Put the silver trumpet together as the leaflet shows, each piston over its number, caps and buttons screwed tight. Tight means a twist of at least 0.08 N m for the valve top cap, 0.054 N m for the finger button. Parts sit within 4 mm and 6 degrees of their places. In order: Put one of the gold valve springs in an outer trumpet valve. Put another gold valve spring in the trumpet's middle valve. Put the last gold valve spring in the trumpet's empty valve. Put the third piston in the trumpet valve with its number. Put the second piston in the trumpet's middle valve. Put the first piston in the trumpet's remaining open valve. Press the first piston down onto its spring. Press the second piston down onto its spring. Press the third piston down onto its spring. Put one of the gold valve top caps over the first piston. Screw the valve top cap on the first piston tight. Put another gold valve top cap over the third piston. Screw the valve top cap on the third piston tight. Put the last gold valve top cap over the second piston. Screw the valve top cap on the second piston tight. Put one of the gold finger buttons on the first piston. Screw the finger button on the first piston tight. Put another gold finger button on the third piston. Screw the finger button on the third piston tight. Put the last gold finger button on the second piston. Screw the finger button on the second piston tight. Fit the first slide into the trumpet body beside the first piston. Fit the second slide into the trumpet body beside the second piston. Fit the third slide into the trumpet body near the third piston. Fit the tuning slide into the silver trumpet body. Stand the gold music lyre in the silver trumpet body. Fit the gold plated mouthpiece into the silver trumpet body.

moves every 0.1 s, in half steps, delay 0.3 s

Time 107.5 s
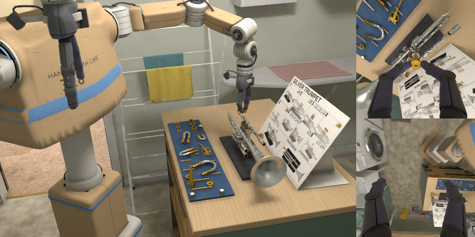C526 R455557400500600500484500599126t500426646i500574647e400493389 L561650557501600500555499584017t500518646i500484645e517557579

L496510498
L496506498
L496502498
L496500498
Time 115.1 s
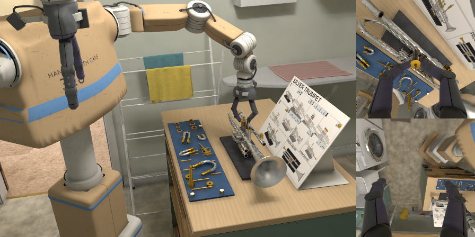C526 R455557400500600500484500599126t500426646i500574647e400493389 L561660557500600500580500440017t500517645i500484646e518561575

L496496498500462500500t500503500i500497500
L496496500500418500500
L496496500500398500500
L498496500502392500500t500501500i500499500
L496496500502392500500
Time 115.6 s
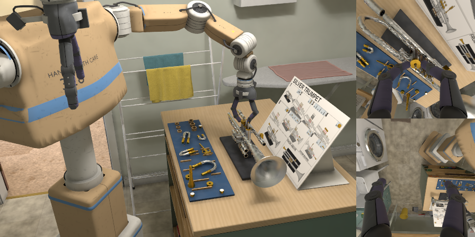C526 R455557400500600500484500599126t500426646i500574647e400493389 L561660557500600500593500464023t500520645i500481646e518562575

L496498498500392500500t500501500i500499500
L496496500500392498500i500498500
L496496500500398500500
L496496500500430500500t500501500
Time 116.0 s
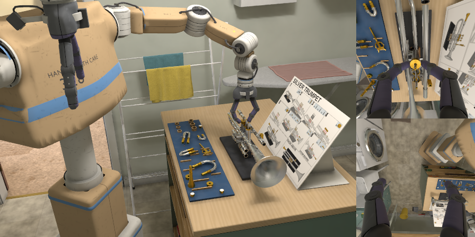C526 R455557400500600500484500599126t500426646i500574647e400493389 L562660557500600501591500542025t500521646i500480646e517565575

L496498498500464500500t500496500i500504500
L496498498500490500500
L496496498500510500500
L496494498500550500500i500504499
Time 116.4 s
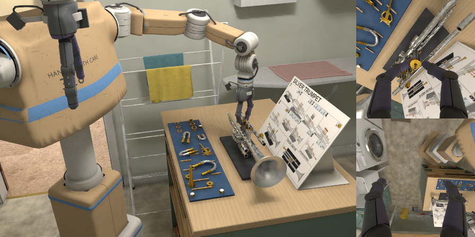C526 R455557400500600500484500599126t500426646i500574647e400493389 L562660557500600500558500582027t500522646i500478646e517568576

L496496498500588500500t500491497i500514495
L496496500500604500500t500484493i500523490
L496496500500606498500i500522490e504482498
L496496500500608498500t500485494i500521491
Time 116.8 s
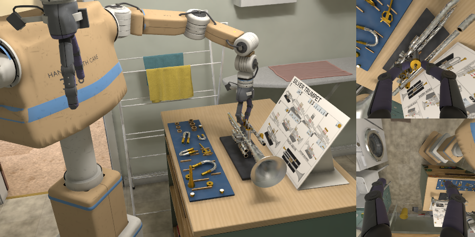C526 R455557400500600500484500599126t500426646i500574647e400493389 L561660557499600501581500559019t500518646i500483646e517567575

L496494498500608500500t500486495i500520492
L496494498500606500500t500487495i500519492
L496496500500600500500t500490497i500514495
L496496500500566500500t500497499i500505499
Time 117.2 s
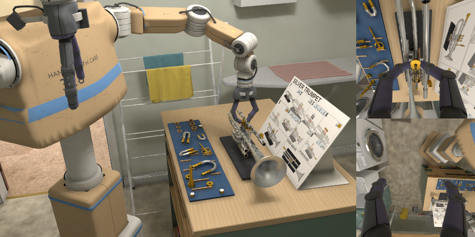C526 R455557400500600500484500599126t500426646i500574647e400493389 L561660557500600501600500493017t500517645i500484646e518563575

L496494498500522498500t500501500i500499500
L496496498500466498500t500503500i500497500
L498496500500418500500
L496496500500398500500
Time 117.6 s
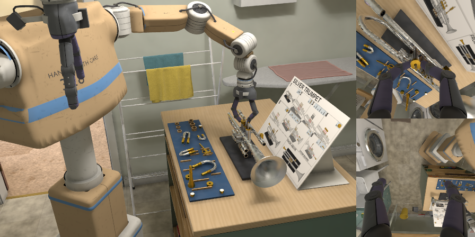C526 R455557400500600500484500599126t500426646i500574647e400493389 L561660557500600500579500439019t500518646i500483646e518561575

L496496498500394500500
L496496500500394500500
L496498500500394500500
L496498498500394500500t500501500i500499500
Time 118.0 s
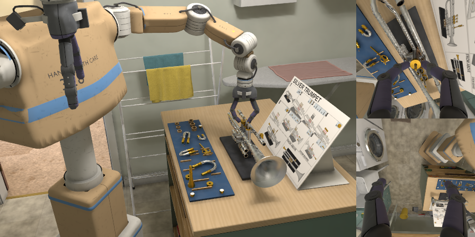C526 R455557400500600500484500599126t500426646i500574647e400493389 L561660557500600501600500494024t500521646i500480646e517564576

L496496498500398500500i500498500
L496496500500430500500t500501500e504502492
L496496500500462500500t500496500i500504500
L496496498500490500500t500493498i500511497
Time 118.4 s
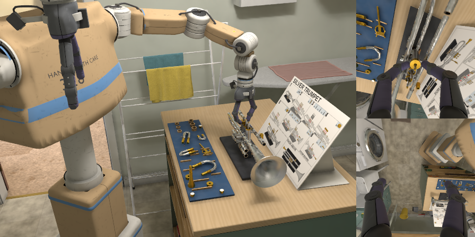C526 R455557400500600500484500599126t500426646i500574647e400493389 L561660557500600500575500566025t500521646i500480646e517567576

L496496498500510500500t500497500i500503500
L496496498500550500500t500494498i500509497
L496496498500588500500t500487495i500519492
L496496498500604500500t500482492i500525488
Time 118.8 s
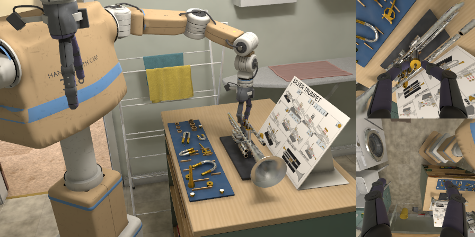C526 R455557400500600500484500599126t500426646i500574647e400493389 L562660557499600500557500582019t500518645i500483646e517567576

L496496500500608498500t500484493i500522490
L496496500500608498500
L496496500500608500500t500485494i500521491
L496496498500608500500t500486495
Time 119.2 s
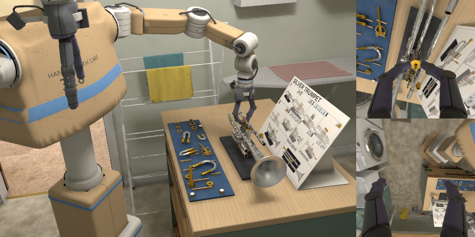C526 R455557400500600500484500599126t500426646i500574647e400493389 L562660557500600500597500524017t500517645i500484645e517565576

L496494498500600500500i500520492
L496496500500562500500
L496496500500522498500t500487495i500519493
Lt500488495i500517493
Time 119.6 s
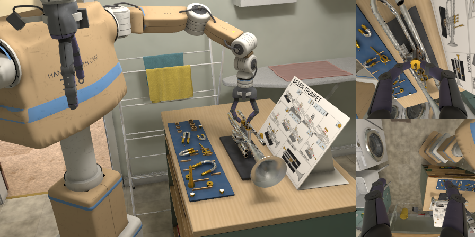C526 R455557400500600500484500599126t500426646i500574647e400493389 L561660557500600500590500456017t500517645i500484645e518562575

L496496500500500500500t500489496i500516494
Lt500490496i500515494
Li500514495
Lt500493497i500510496
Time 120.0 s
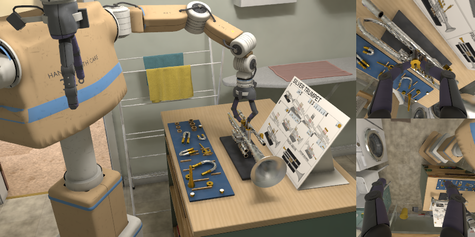C526 R455557400500600500484500599126t500426646i500574647e400493389 L561660557501600500580499440017t500517645i500484646e518561576

L496496498500504500500t500498499i500504499
L496496498500500500500t500501500i500499500
L496496498500462500500t500503500i500497500
L496496498500418500500i500497500
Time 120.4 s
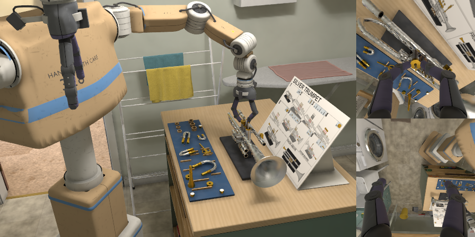C526 R455557400500600500484500599126t500426646i500574647e400493389 L561660557500600500579500439018t500518645i500483646e518561575

L498496500502396500500
L496496500502392500500
L496496498500394498500t500501500i500499500e502508496
L496496500500392498500
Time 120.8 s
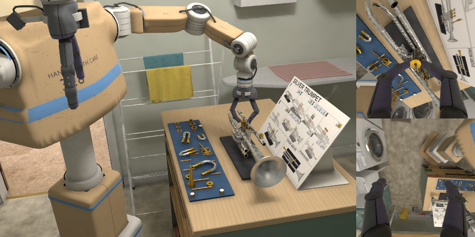C526 R455557400500600500484500599126t500426646i500574647e400493389 L562660557500600501600500493024t500521646i500480646e518564575

L496496500500394500500t500501500i500499500
L496498500500398500500
L496498498500428500500
L496496498500462500500t500496500i500504500
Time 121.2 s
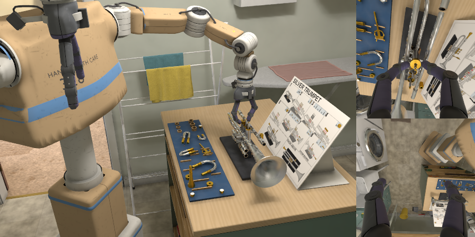C526 R455557400500600500484500599126t500426646i500574647e400493389 L561660557500600501581500559026t500522646i500479646e517566576

L496496498500490500500
L496496498500512500500
L496496498500552500500t500495498i500509497
L496496498500588500500t500488495i500518492
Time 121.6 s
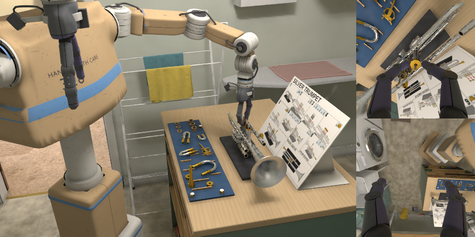C526 R455557400500600500484500599126t500426646i500574647e400493389 L562660557500600501555500583021t500519646i500481646e517567576

L496496498500604500500t500483493i500524489
L496494498500606500500t500485494i500522490
L496494498500606500500t500484493i500522490
L496496498500608500500t500484494
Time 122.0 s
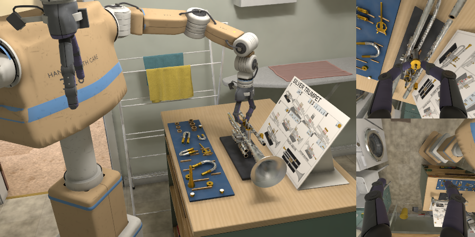C526 R455557400500600500484500599126t500426646i500574647e400493389 L561661557500600501591500542017t500517645i500484645e517566575

L496494498500608498500t500485494i500521491
L496494498498602500500t500489496i500516494e506482492
L496496500500568500500t500496498i500506498
L496494498500522500500t500501500i500499500
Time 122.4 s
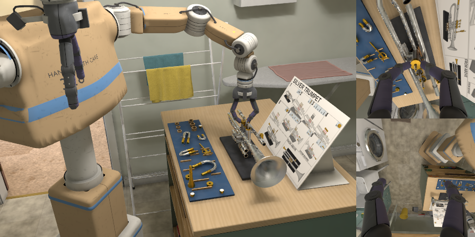C526 R455557400500600500484500599126t500426646i500574647e400493389 L561661557501600501594500465017t500517645i500484645e518563575

L496494498500464500500t500503500i500498500
L498496498500416500500
L496498500500398498500
L496498500500394498500
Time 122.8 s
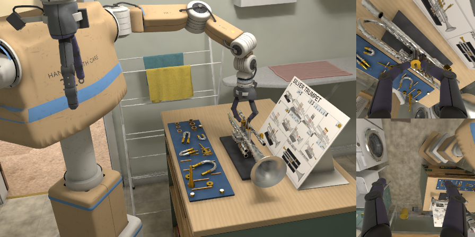C526 R455557400500600500484500599126t500426646i500574647e400493389 L561660557500600500586500448021t500519645i500482646e518561575

L496496500500394500500i500501499
L496496500500392502500
L496496498500394500500i500499500
L496496500500398500500
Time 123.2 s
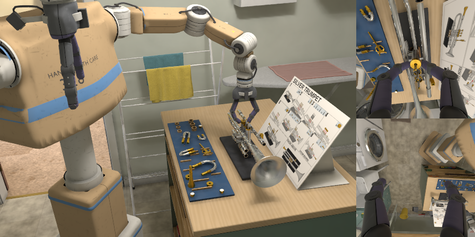C526 R455557400500600500484500599126t500426646i500574647e400493389 L561660557500600500597500523023t500520645i500481646e517565576

L496496500500430500500i500499501
L496498498500464500500t500497501i500502501
L496498498500490500500i500503501
L496496500500510500500t500498500i500504499
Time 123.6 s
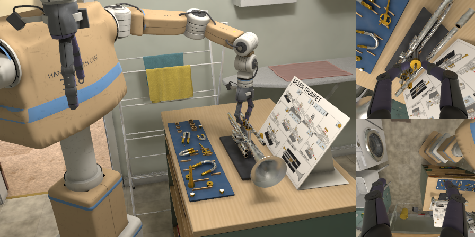C526 R455557400500600500484500599126t500426646i500574647e400493389 L562660557500600500558500581024t500520645i500480646e517568576

L496494498500550500500t500492497i500513495
L496496498500588500500t500487494i500520491
L496496498500606500500t500489495i500517493e506480490
L496494498500606498500t500488495i500517493
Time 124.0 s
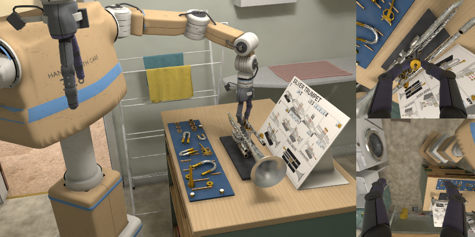C526 R455557400500600500484500599126t500426646i500574647e400493389 L561660557499600500568500574019t500518646i500483646e517567576

L496494498500606498500t500487495i500518493
L496494500500606500500i500519492
L496496498500608500500
L496496498500600500500
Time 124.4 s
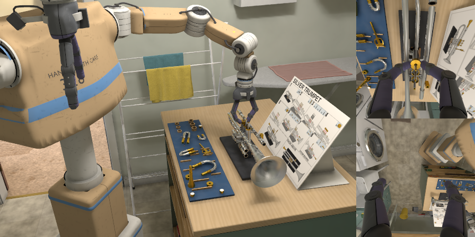C526 R455557400500600500484500599126t500426646i500574647e400493389 L561661557500600501600500504017t500517645i500484645e518564576

L496494498500564500500
L496494498500524498500
hold
Li500518493
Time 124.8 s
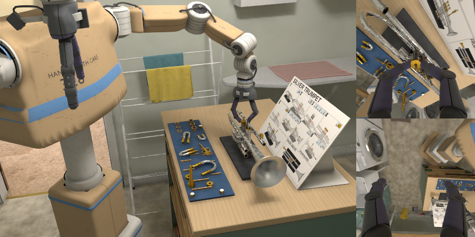C526 R455557400500600500484500599126t500426646i500574647e400493389 L561661557500600500581500441017t500517645i500484645e518561575

hold
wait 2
L496494498t500489496i500518493
Li500517493
Li500517494
